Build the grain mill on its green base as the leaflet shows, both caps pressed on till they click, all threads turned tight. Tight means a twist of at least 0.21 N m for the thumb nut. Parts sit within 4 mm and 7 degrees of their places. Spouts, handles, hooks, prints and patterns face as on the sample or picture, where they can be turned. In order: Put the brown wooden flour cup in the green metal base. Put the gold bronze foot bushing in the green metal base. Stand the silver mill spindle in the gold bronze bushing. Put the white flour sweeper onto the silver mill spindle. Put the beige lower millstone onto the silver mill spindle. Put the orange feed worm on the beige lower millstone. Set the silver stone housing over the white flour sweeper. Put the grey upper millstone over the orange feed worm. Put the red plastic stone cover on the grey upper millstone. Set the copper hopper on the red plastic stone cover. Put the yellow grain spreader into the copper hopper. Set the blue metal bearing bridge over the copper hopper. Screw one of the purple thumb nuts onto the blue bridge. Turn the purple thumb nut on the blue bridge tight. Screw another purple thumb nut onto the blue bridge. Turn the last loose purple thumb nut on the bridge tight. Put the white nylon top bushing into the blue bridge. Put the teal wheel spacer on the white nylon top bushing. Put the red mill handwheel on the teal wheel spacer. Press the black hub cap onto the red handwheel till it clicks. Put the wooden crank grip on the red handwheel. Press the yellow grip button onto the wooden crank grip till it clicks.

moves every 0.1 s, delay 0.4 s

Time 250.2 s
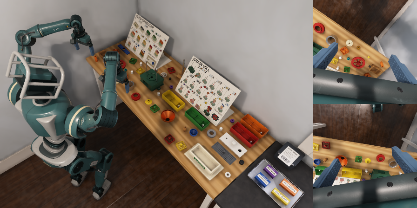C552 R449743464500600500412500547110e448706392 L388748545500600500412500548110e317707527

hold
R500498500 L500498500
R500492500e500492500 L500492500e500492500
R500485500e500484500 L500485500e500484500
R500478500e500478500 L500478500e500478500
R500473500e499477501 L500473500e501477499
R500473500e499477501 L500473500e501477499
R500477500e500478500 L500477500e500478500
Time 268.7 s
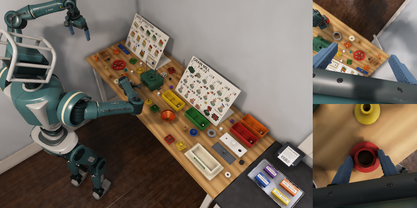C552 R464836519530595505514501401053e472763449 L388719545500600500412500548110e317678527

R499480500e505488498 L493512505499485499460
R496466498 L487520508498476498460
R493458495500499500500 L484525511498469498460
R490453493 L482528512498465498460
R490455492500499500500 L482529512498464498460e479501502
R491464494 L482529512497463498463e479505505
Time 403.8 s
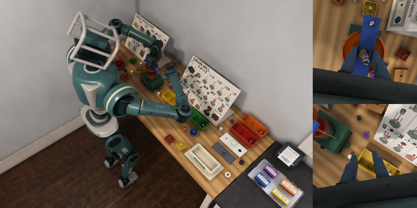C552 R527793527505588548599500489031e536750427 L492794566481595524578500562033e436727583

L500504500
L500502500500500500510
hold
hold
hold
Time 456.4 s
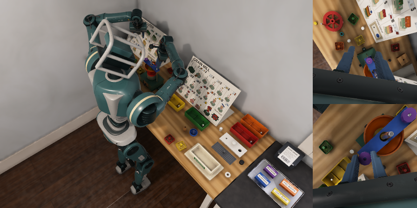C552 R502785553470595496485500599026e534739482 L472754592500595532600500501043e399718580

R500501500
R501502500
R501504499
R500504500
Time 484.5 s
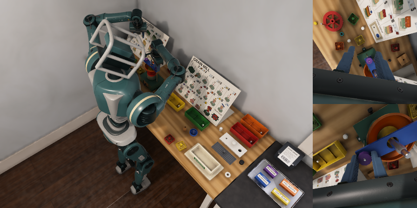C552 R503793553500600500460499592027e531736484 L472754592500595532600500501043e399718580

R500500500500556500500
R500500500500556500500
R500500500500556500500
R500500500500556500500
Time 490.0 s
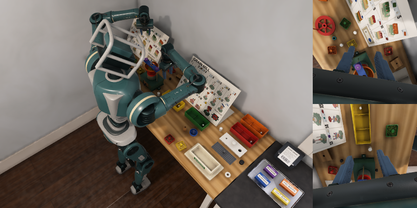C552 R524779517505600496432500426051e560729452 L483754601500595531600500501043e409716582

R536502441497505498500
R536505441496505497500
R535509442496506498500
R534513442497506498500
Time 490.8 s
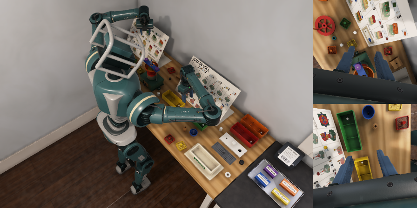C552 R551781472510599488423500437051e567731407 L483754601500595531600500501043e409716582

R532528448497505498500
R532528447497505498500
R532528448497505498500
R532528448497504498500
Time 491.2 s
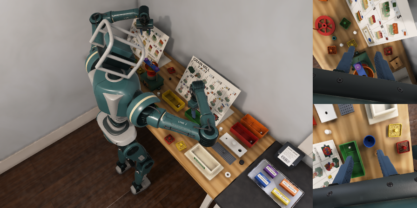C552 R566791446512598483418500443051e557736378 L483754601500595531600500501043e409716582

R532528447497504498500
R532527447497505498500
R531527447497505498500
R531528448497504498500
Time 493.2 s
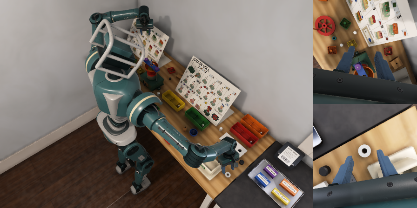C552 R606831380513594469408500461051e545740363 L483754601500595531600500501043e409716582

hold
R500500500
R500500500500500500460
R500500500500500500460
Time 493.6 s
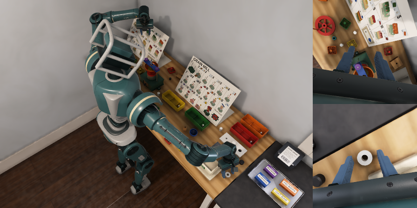C552 R607838378514594469408500461051e546741365 L483754601500595531600500501043e409716582

R500500500500500500460
R500500500500500500463
R500500500
hold
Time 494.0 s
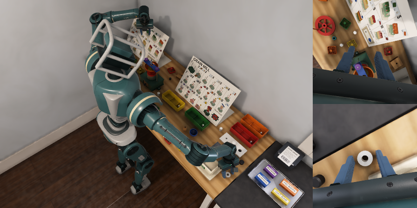C552 R607838378514594469408500461042e547742365 L483754601500595531600500501043e409716582

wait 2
R499489501
R498477503500499500500
R493466512500494500500
R487460523500488500500
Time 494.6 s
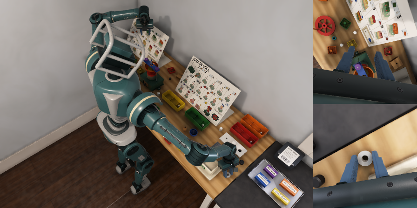C552 R607838378514594469408500461030e547742365 L483754601500595531600500501043e409716582

R482455532500483500500
R479453537500481500500
R478453539500480500500
R478453538500480500500
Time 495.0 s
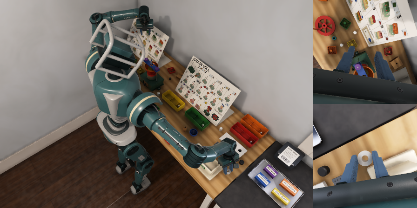C552 R605827381516594470411500455030e544739362 L483754601500595531600500501043e409716582

R478452538500480501500
R478452539500480501500
R477454541500480501500
R476456542500479501500
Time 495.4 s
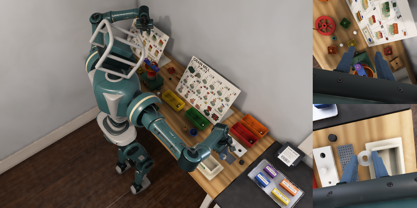C552 R595805398525594476429501430030e536734355 L483754601500595531600500501043e409716582

R474461546500478500500
R472467549500477500500
R470476553500475501500
R468483556500472501500
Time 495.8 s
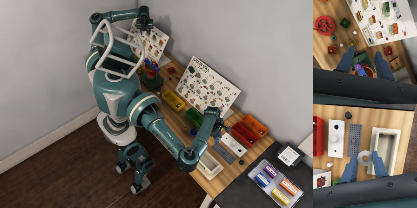C552 R585786414531594484452500412030e536734356 L483754601500595531600500501043e409716582

R467491557500471501500e530500533 Le500500500
R466496558501472500500e531498538
R465499558501472500500e530499544
R465501558500472501500e529499550
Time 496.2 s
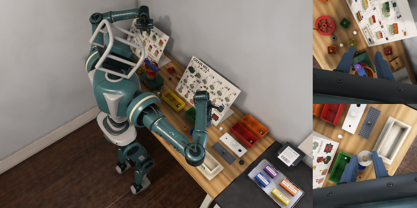C552 R575775433534594493481500402030e543735362 L482754601500595532600500501043e409716582

R465501558500472501500
R465500558501473500500
R464500557501473500500
R464500557501472500500
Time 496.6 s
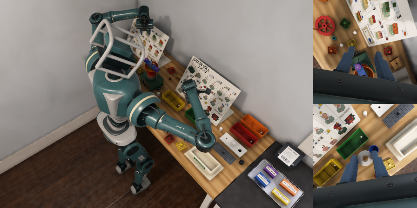C552 R560774456534594507522500402030e556735378 L482754601500595532600500501043e409716582

R464500558500472500500
R464500557500472500500e501499560
R464500557501472500500e497497556
R464499556501472500500
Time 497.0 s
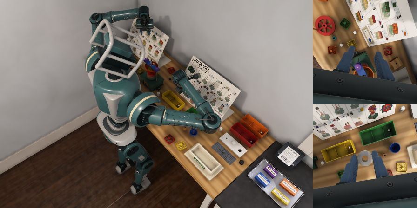C552 R546774480528594520558500418030e566735402 L483754601500595532600500501043e409716582

R464499556500473500500
R463500557500473501500
R463500557501472501500
R464500556501472500500
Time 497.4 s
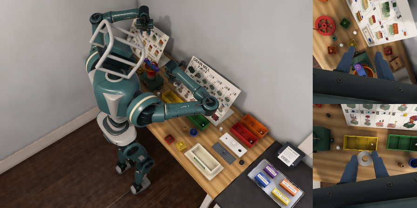C552 R529774507517594530588499452030e566734433 L483754601500595532600500501043e409716582

R464500555501472500500
R464500555501473500500
R466500554501474500500
R468499550501475500500
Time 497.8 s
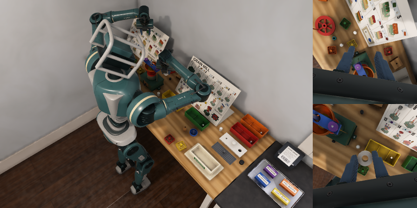C552 R516774528505594533599500485030e561735450 L483754601500595532600500501043e409716582

R475499539501480500500
R483499527501487501500
R493499514501494501500
hold
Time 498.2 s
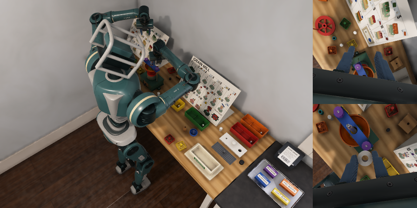C552 R499774553491594532596500528030e545735473 L483754601500595532600500501043e409716582

R502500500500500500500
hold
hold
R497501508
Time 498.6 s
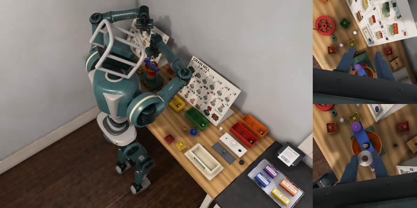C552 R494773560486594532592500540030e539735479 L483754601500595531600500501043e409716582

R494502515
R492503516
R495505511
R498507505
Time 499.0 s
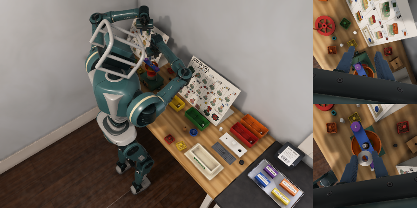C552 R495774560486594531592501540030e539735478 L483754601500595531600500501043e409716582

R500509502
R500509500
R500510500
R500510500
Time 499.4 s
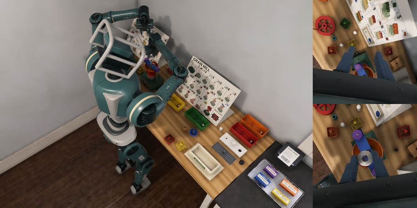C552 R492776566486594531592501540030e533736483 L482754601500595531600500501043e409716582

R500510500
hold
hold
hold
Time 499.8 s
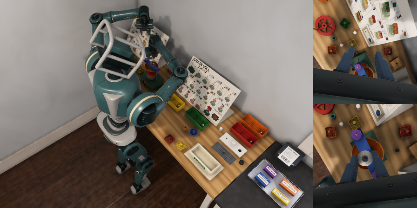C552 R492779566486594531592501540030e534737482 L483754601500595531600500501043e409716582

R501504500
R501508500
R500510500
R500510500
R500510500
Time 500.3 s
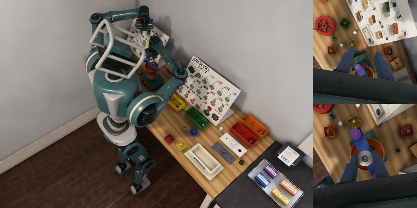C552 R492781566486594531592501540030e534739482 L483754601500595531600500501043e409716582

R500510500
R500510500
R500509500
R500506500
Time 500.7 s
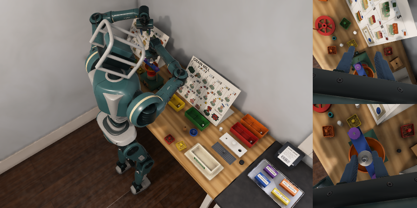C552 R492785566486594531592501540030e534740482 L483754601500595531600500501043e409716582

hold
hold
hold
R501501500
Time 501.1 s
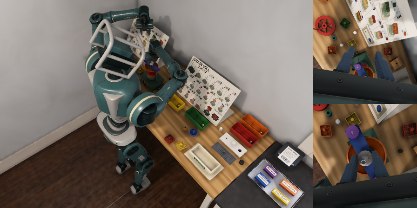C552 R492789566486594531592501540030e534742482 L483754601500595531600500501043e409716582

R501502500
R501504500
R500505500
R500506500
R500506500
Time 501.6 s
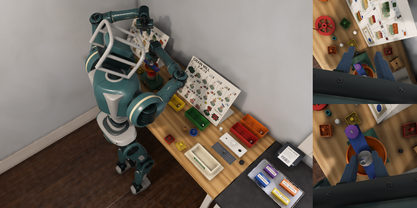C552 R493790566486594531592501540030e534743482 L483754601500595531600500501043e409716582

hold
hold
R500504500
hold
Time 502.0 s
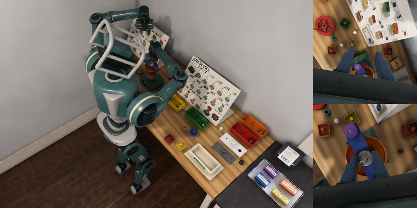C552 R493791566486594532592500540030e534744482 L482754601500595532600500501043e409716582

hold
R500506500
R500509500
R500511500
R500511500
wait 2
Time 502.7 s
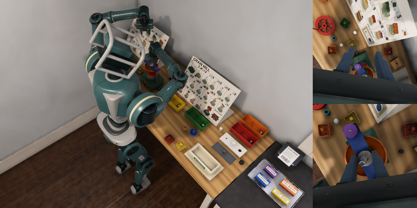C552 R493792566486594532592500540030e534744482 L482754601500595532600500501043e409716582

R500505500
R500502500499500499511
R500501500
hold
R500500500
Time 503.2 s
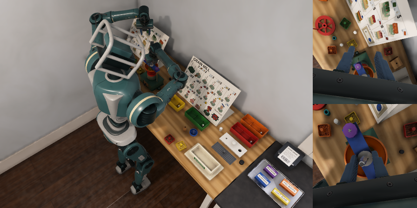C552 R493792566486593533592500540030e534744481 L482754601500595532600500501043e409716582

hold
hold
R500489500 L495509500500497500500
R501477499 L489520499500493500500
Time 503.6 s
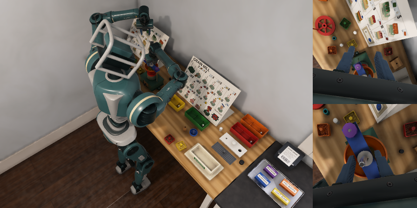C552 R493793566486594532592500540041e534744482 L482754601500595531600500501043e409716582

R502465497 L481534499500488500500
R507463492500501500500 L475543498501484500500
R518477478500504500500 L471550497501482501500
R531497463499507500500 L470553497501481501500
R538510454499509500500 L471553497500480500500
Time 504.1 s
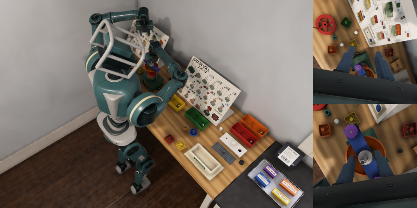C552 R493786566486594532592500540041e535740482 L480759601498595532600500507043e405719582

R539513452500509501500 L470553496500480500500e485515497
R537514451500509501500 L469553496501480500500e487513497
R538515451499509500500 L470553496501481500500e489514497
R538516451499509500500 L470553497500481500500e490513497
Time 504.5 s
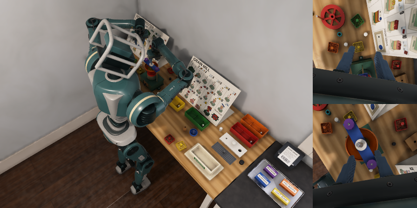C552 R499779557488594532594500535041e543737475 L469777600490594531596500529043e399726582

R539515452499509500500 L470553497500481501500
R538514452499509500500 L472550497501481501500
R538514452500509500500 L474547496501483500500
R536514454500508500500 L480536497501487500500
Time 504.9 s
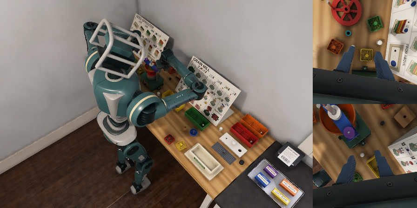C552 R517785535493594534598500521041e561742449 L455802598481594527582500558043e392733581

R533512457499508500500 L486524498500491500500
R526509467499506500500 L494511499
R518506478500504500500 L498504500
R509503489 L500500500500500500500
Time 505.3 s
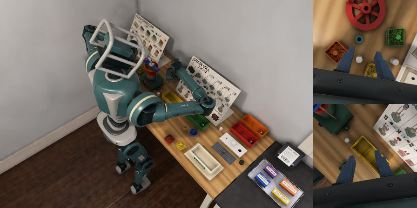C552 R531790517497594535600500509041e566744431 L445820597475594523566500575043e391737580

hold
hold
hold
hold
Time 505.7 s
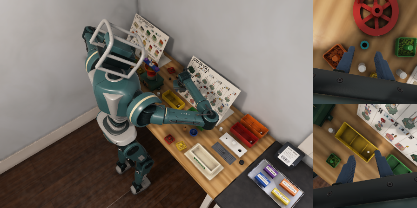C552 R543794502500594535600500500041e567745412 L441827597473594521560500580043e391739580

L497510502
L495520504
L493525505
L494524505
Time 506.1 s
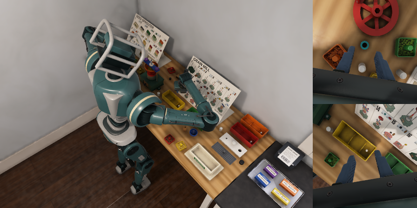C552 R543794502500594535600500500041e567745412 L441827597473594521560500580043e391738580

L494520504
L495515503
L497508502
hold
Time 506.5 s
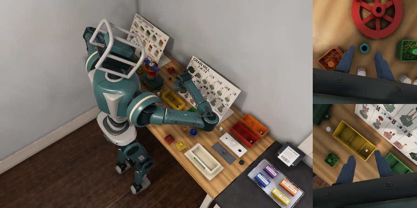C552 R543794502500594535600500500041e567745412 L440833598473594520560500580043e392740580

hold
L501499500500500500460
L501500500500500500460
L501500500500500500460e502498501
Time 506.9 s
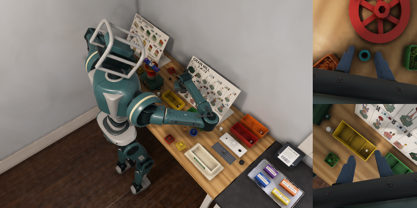C552 R543794502500594535600500500041e567745412 L438840599473594520560500580043e394742581

L500500500500500500466e502497501
hold
hold
hold
hold
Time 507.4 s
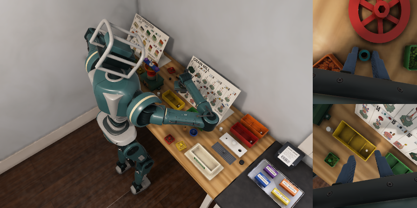C552 R543794502500594535600500500041e567745412 L438840599473594520560500580025e394742581

L500490500
L502478498500501500500
L511467494500509500500
L521461489500517500500
L529455484500524500500
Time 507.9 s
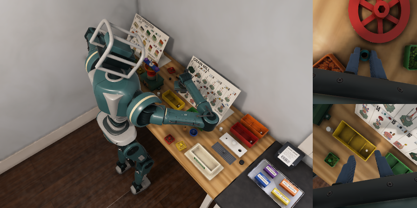C552 R543794502500594535600500500041e567745412 L438840599473594520560500580021e394741581

L533452481500528500500
L535451480500530500500
Re500500501 L536452480500530500500e510486504
L536452479500529500500
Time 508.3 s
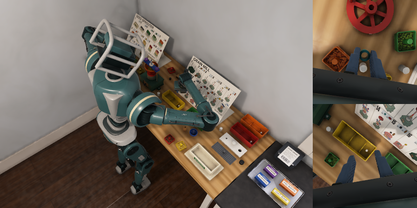C552 R543794502500594535600500500041e567745412 L444825596477594525572499570021e391738580

L536451479500529500500
L536452479500529501500
L537453479500530500500
L540459476500531500500
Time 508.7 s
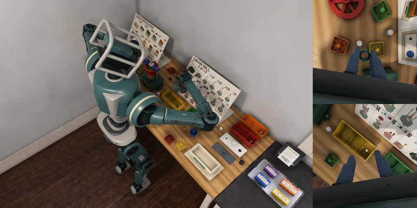C552 R543794502500594535600500500041e567745412 L458805588489594533594499533021e392734580

L541466474500532500500e528480503
L541476475500532500500e529482502
L537486477500530500500e526487501
L529494482500523500500
